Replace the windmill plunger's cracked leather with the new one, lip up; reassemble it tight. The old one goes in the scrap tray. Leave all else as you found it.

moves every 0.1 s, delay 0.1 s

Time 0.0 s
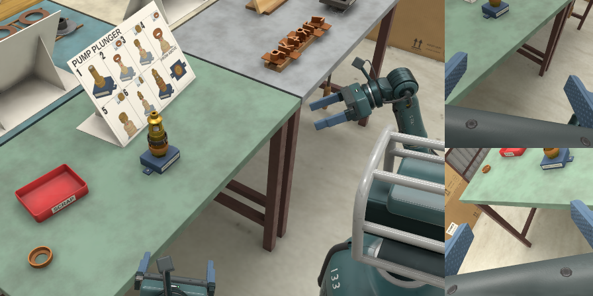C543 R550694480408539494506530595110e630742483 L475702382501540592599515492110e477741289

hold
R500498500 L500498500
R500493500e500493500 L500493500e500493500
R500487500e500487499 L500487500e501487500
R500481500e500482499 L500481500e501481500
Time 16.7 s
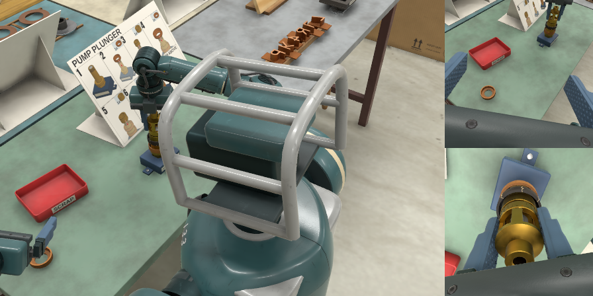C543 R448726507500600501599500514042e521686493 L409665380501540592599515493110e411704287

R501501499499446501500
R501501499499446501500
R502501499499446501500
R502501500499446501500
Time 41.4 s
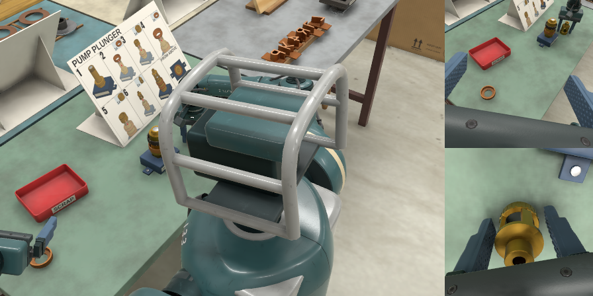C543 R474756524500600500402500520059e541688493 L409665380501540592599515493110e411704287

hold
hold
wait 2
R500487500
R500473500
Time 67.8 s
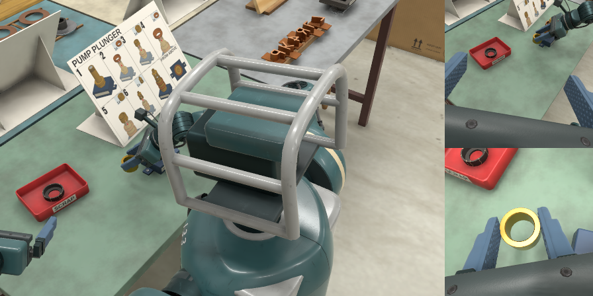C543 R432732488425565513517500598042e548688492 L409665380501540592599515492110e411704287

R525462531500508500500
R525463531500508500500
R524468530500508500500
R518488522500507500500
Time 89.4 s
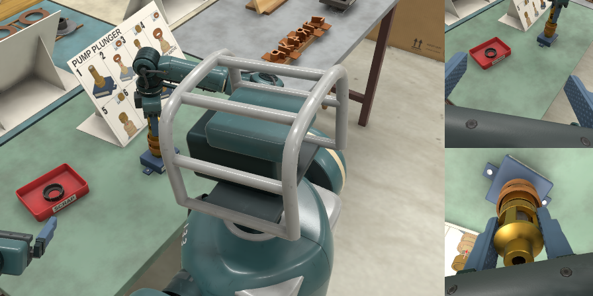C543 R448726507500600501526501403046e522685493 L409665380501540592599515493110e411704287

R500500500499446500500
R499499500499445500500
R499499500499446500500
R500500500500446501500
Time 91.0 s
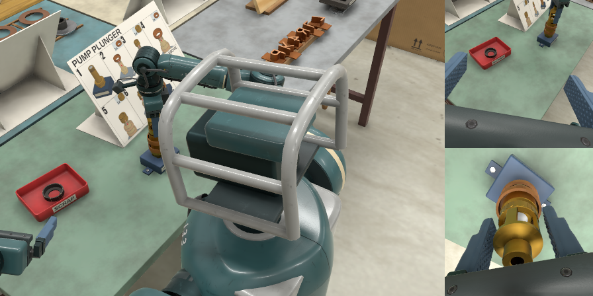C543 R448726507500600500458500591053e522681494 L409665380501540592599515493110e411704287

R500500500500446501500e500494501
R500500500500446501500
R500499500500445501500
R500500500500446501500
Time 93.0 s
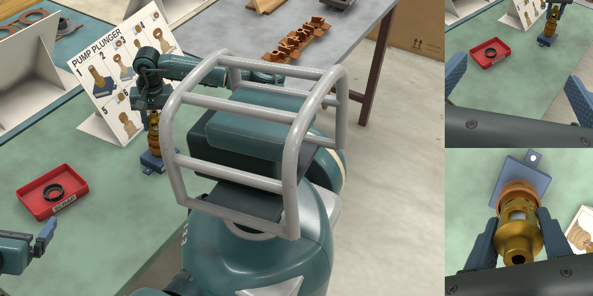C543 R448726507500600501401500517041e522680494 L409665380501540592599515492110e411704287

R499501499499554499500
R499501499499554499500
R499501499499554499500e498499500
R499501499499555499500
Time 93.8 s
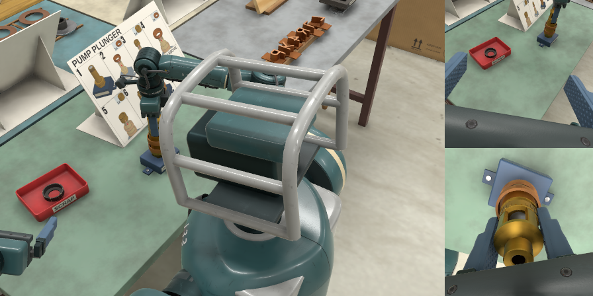C543 R449726507499600502525499597041e522681494 L409664380501540592599515493110e411704287

R499501500498554499500
R499501500498554499500
R499501500498555499500
R499501500498555499500
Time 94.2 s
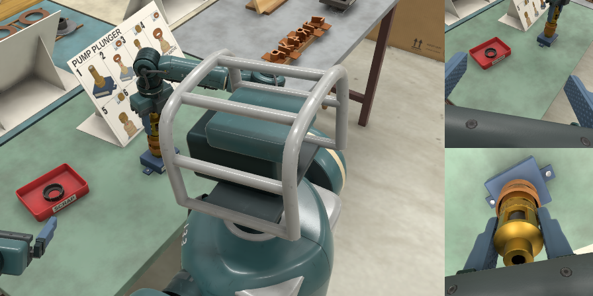C543 R448726507500600502588499547041e522682493 L409664380501540592599515493110e411704287

R499501501498554499500
R499501501498554499500
R500501501499554499500
R500501501499554499500
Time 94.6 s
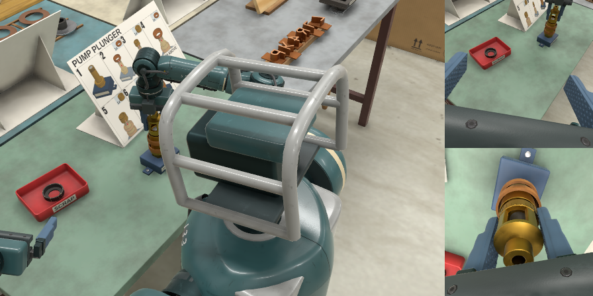C543 R448726506500600501595500468041e521684493 L409664380501540592599515493110e411704287

R500501501499555499500
R500501501499555499500
R500501501499554499500
R501501501498551499500
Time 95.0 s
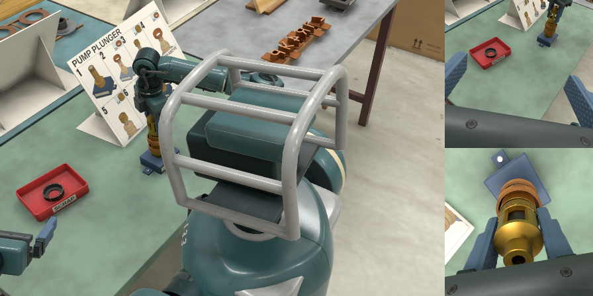C543 R448727507500600501540501409041e521685493 L409664380501540592599515493110e411704287

R501501500498532499500
R501501500498511499500
hold
hold
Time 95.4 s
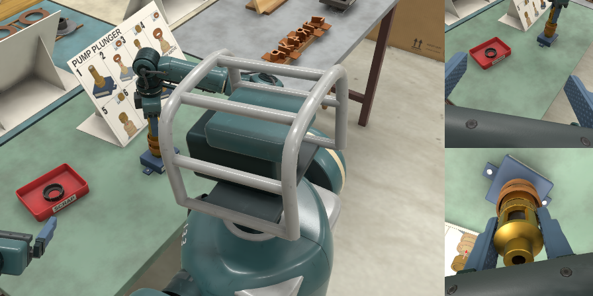C543 R448727507500600501513501401041e521686493 L409665380501540592599515493110e411704287

R501501500498477500512e500495501
R501501500499454500500
R501501500499446500500
R500500499499446500500
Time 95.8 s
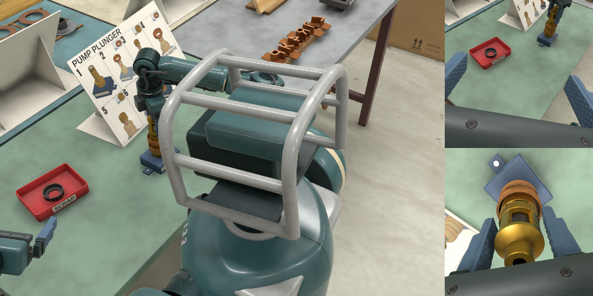C543 R448727507500600501563501422053e522684493 L409665380501540592599515492110e411704287

R499499500499446501500
R499499500499445501500
R500499500500446501500
R500500500500446501500
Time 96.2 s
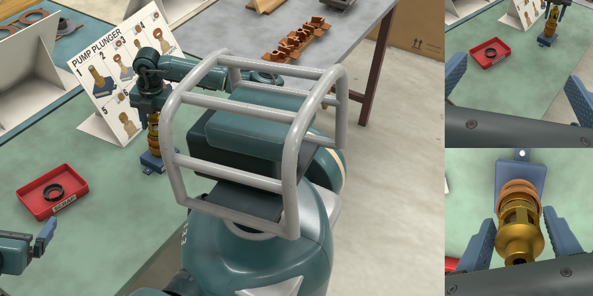C543 R448727507500600500600500493053e521683493 L409665380501540592599515492110e411704287

R500500500500445501500
R500500500500446501500
R500500500500446501500
R500500500500446501500
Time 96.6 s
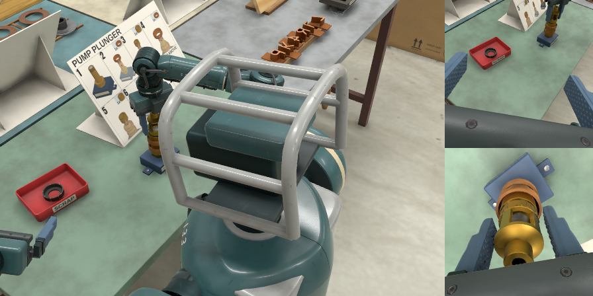C543 R448727507500600500572500569053e522682493 L409664380501540592599515493110e411704287

R500500500500446501500
R500500500500446501500
R500500500500446501500
R500500500500446501500
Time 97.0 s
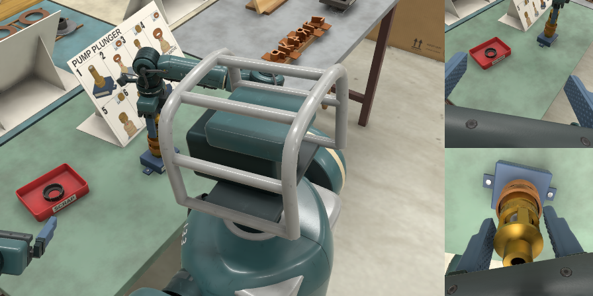C543 R448727507500600500499500600053e522681493 L409665380501540592599515493110e411704287

R500500499500445501500
R500500500500446501500
R500500500500446501500
R500499500500446501500
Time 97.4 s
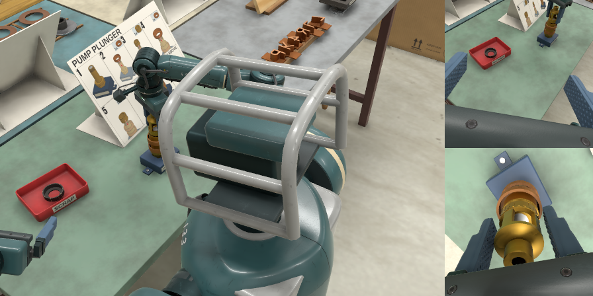C543 R448727507500600500425500567053e522681494 L409665380501540592599515493110e411704287

R500499500500445501500
R500500500500446501500
R500500500500446501500
R500500500500446501500
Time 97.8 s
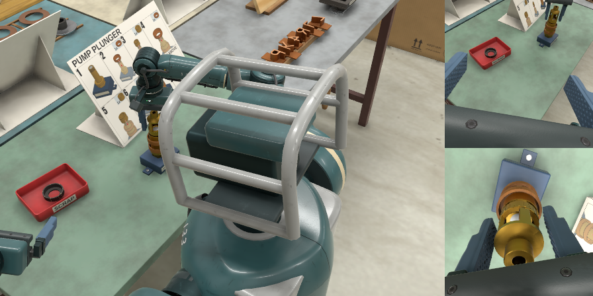C543 R448727507500600500400500490053e522680494 L409665380501540592599515493110e411704287

R500500500500445501500
R500500500500446500500e500496500
R500500500500446500500
R500500500500449501460
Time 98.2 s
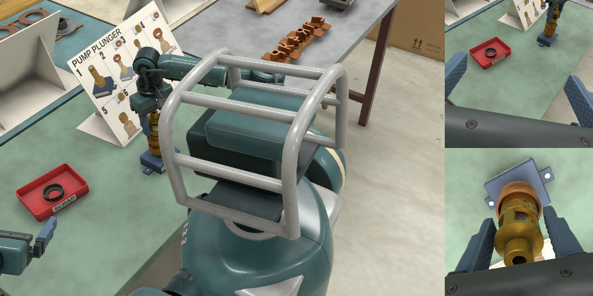C543 R448726507500600500440500420053e522679494 L409665380501540592599515493110e411704287

R500501500500469501460
R500501500500493500460
R500501500500521499460
R500501500500544499490
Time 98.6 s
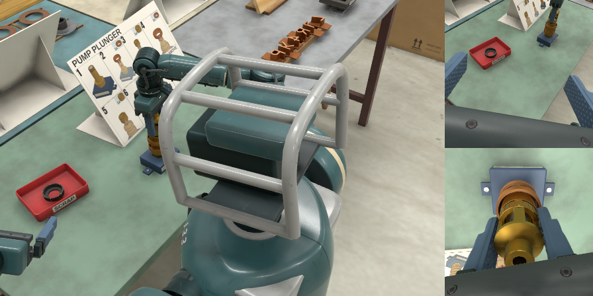C543 R448727507500600500452500412042e522679494 L409665380501540592599515493110e411704287

R500501500500553500490
R500501499500555500490
R500501499499554499500
R500501499499554499500
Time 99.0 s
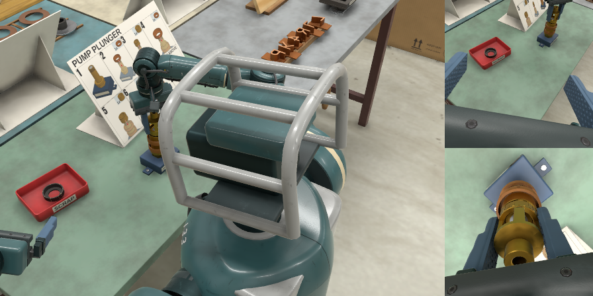C543 R448727507500600500403500476041e522680494 L409665380501540592599515492110e411704287

R500501500500554499500
R500501500500554499500
R500501500500555499500
R500501500499554498500e499498500
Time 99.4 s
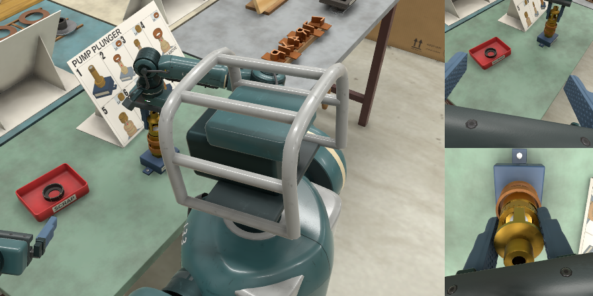C543 R448727507499600501416499555041e522681494 L409664380501540592599515493110e411704287

R500501500499554498500
R500501499499555498500
R500501499499555498500
R500501499498555498500
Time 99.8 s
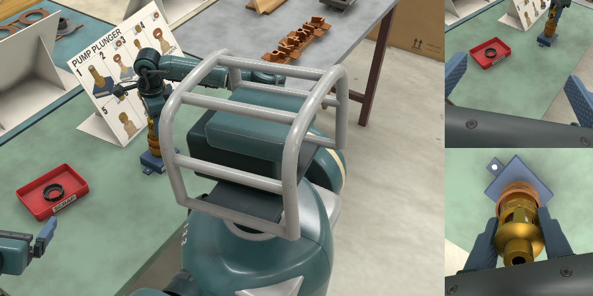C543 R448727507499600501484499599041e522681494 L409664380501540592599515492110e411704287

R500501499498554499500
R500501499498554499500
R500501499498554499500
R500501499498555499500
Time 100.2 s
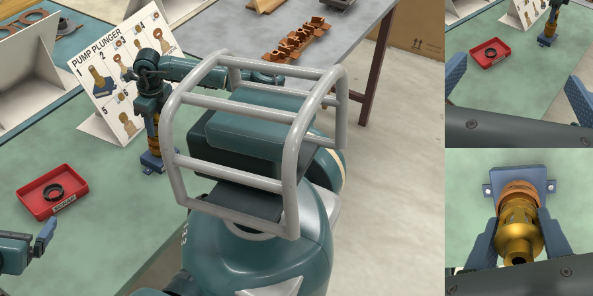C543 R448727507500600501561499579041e522682494 L409664380501540592599515493110e411704287

R500501499498555499500
R500501499499554499500
R500501500499555499500
R500501500499555499500
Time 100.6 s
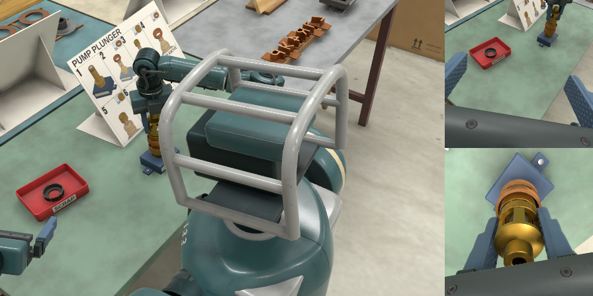C543 R448727507500600500600500508041e522683493 L409665380501540592599515493110e411704287

R500501500500554499500
R500501500500555499500
R500501500499554499500
R500501500499554498500
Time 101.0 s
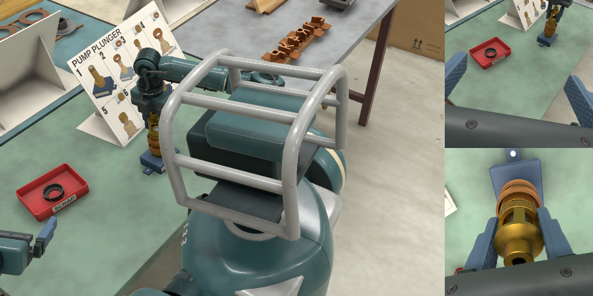C543 R448727507499600501573501432041e522684493 L409664380501540592599515493110e411704287

R501501500499555498500
R501501500499551498500
R501501500499531498500
R500500500499511499500
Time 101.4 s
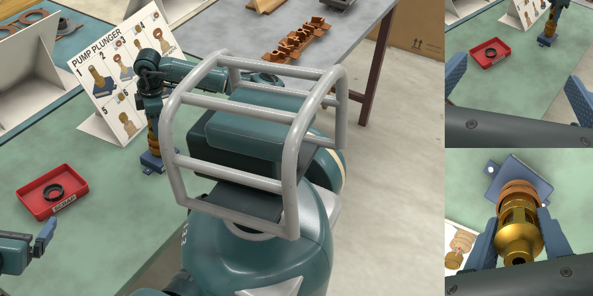C543 R448727507500600501514501401041e522685493 L409665380501540592599515493110e411704287

hold
hold
R500500500499477500512
R500500500499454500500
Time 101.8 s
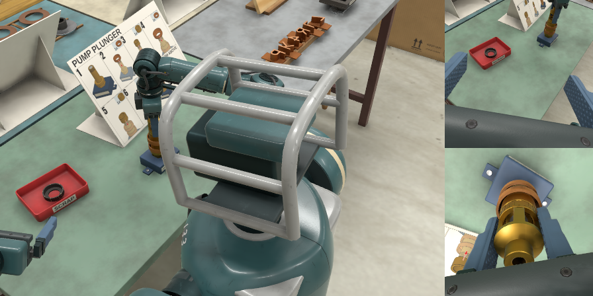C543 R448727507500600501526501403046e522685493 L409665380501540592599515493110e411704287

R500500500499446500500
R500500499499446500500
R500500499500446501500
R500500500500446501500
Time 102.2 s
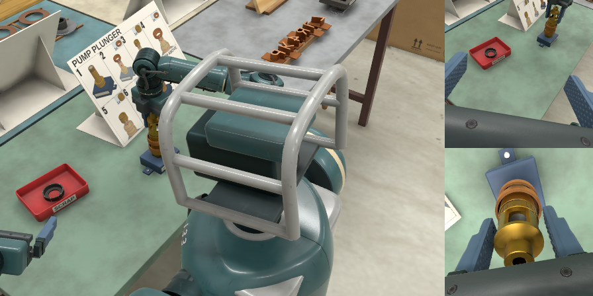C543 R448727506500600500589500454053e521684493 L409665380501540592599515493110e411704287

R501500501500446501500
R500500500500446501500
R500499500500445501500
R499499500500445501500
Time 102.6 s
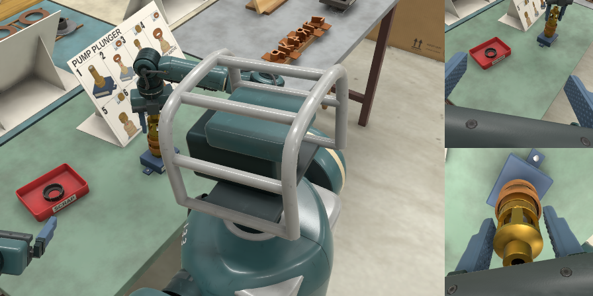C543 R448727507500600500594500534053e522683493 L409664380501540592599515493110e411704287

R500500500500446501500
R500500500500446501500
R500500500500446501500e501494501
R500500500500446501500
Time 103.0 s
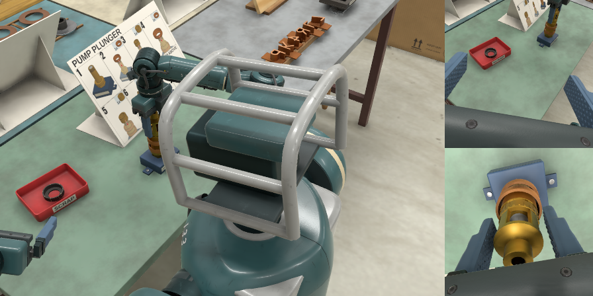C543 R448727507500600500539500592053e522682493 L409664380501540592599515493110e411704287

R500500500500445501500
R500500500500446501500
R500500500500446501500
R500500500500446501500
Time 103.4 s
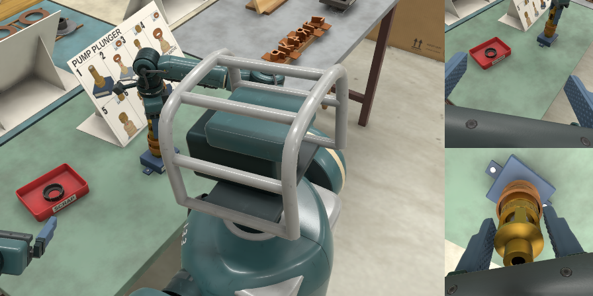C543 R448727507500600500458500591053e522681494 L409665380501540592599515493110e411704287

R500500500500446501500
R500499500500445501500
R500500500500446501500
R500500500500446501500
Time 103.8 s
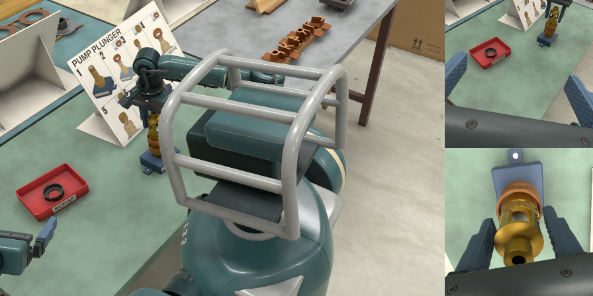C543 R448727507500600500405500530053e522680494 L409665380501540592599515493110e411704287

R500500500500446501500
R500500500500450501460
R500501500500468500460
R500501500500492500460
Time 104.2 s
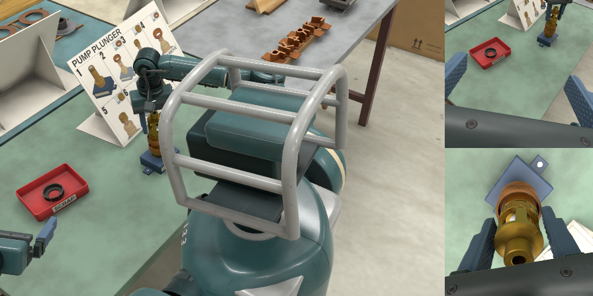C543 R448727507500600500407500463042e522680494 L409664380501540592599515492110e411704287

R500501500500519500460
R500501500500538500490
R500501500500546499490
R500501500500547499490
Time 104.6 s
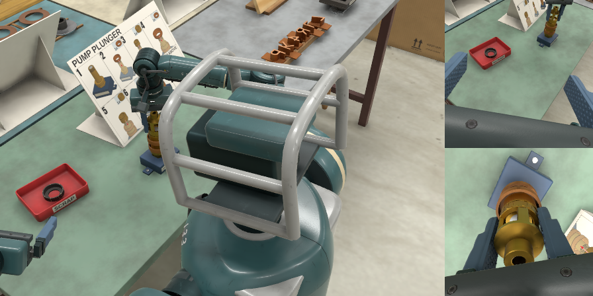C543 R448727507500600500400500508042e522680494 L409664380501540592599515493110e411704287

R500501500500547499500
R500501500500547499500
R500501500499548499500
R500501500499548498500
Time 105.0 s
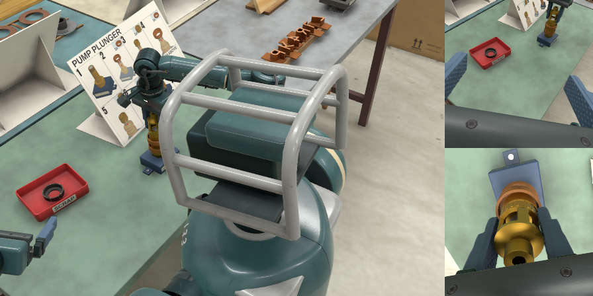C543 R448727507499600501431499572042e522681494 L409664380501540592599515493110e411704287

R500501500499547498500e498497500
R500501499499545498500
R501501499499539498500
R501501499498532498500
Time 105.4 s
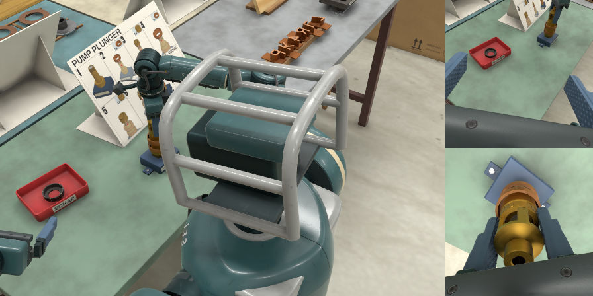C543 R448727507499600501490499600042e523681494 L409665380501540592599515492110e411704287

R501501499498528498500
R500501499498527498500
R500501499498527498500
R500501499498527499500
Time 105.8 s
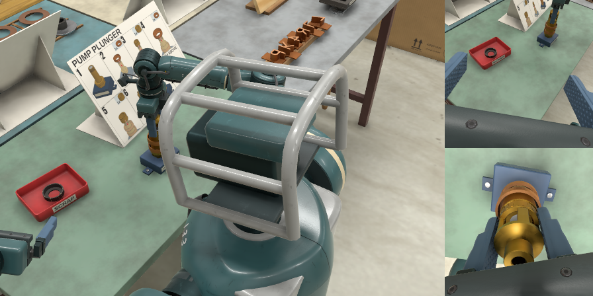C543 R448727507499600502532499595042e522681494 L409664380501540592599515493110e411704287

R500501499498528499500
R500501499498528499500
R500501499498527499500
R500500499498528499500
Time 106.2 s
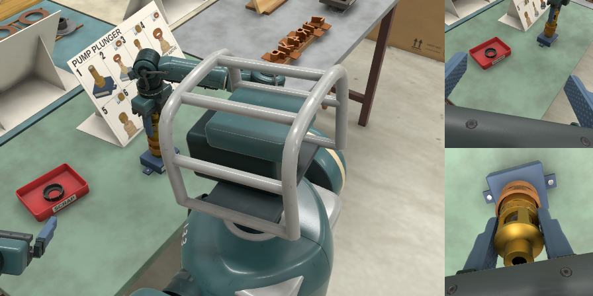C543 R448727507500600501567499574042e522682494 L409664380501540592599515493110e411704287

R500500499498529500500
R500500500499527500500
R500500500500517500500
R500500500500508501500
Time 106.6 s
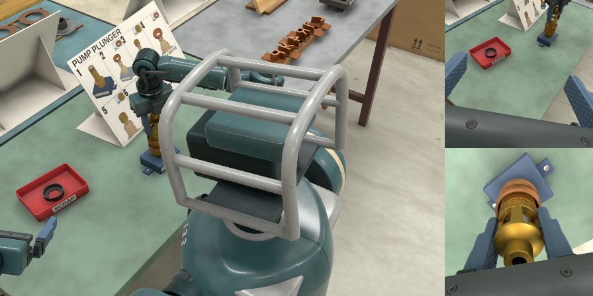C543 R449727506501600500587499549042e522682493 L409665380501540592599515493110e411704287

hold
hold
R499500501499502500528
R499497501
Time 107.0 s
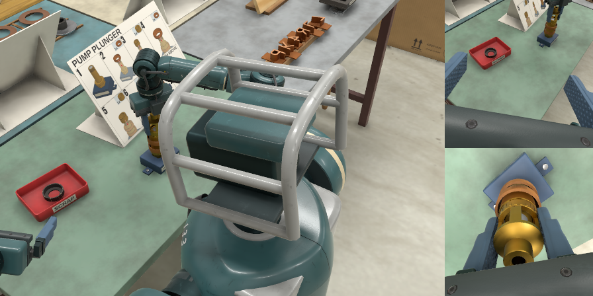C543 R449727506501600500588499547042e522682493 L409664380501540592599515493110e411704287

R500486500
R500474500
R500464500
R500459499501499501521
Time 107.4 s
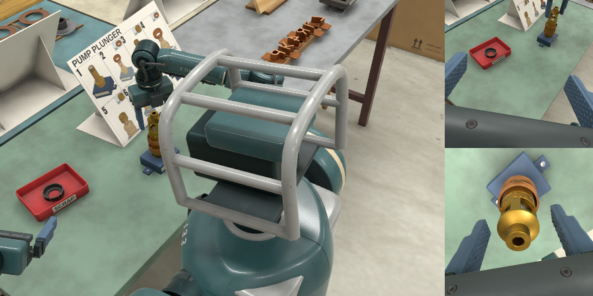C543 R448717507500600500589500546070e521678494 L409664380501540592599515493110e411704287

R504461495503497503500e507479503
R509467491505494506500e519481505
R513479488508491508500
R514490486510490510500
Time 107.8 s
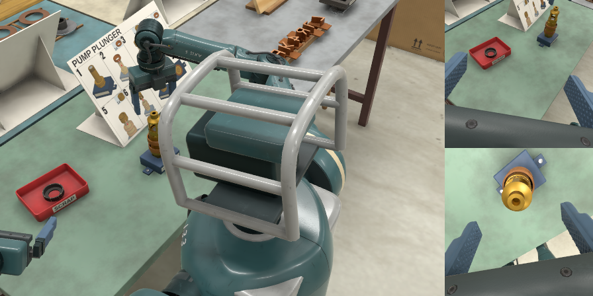C543 R452703503491599508584503554090e528672495 L409664380501540592599515492110e411704287

R514496485510489511500
R514496485510489511500
R515496484509489510500
R515496484509489510500
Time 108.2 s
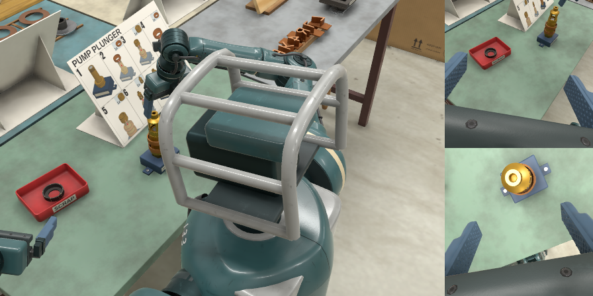C543 R458701496473594519573507568090e544673495 L409665380501540592599515492110e411704287

R514496484510489511500
R514495484509489510500
R511496487507491508500
R508498491505494506500
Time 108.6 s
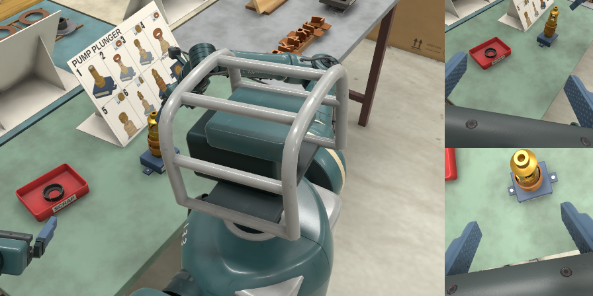C543 R464699489456586526560507580090e559672492 L409664380501540592599515492110e411704287

R504499495503497503500
R501499499501499501500
hold
hold
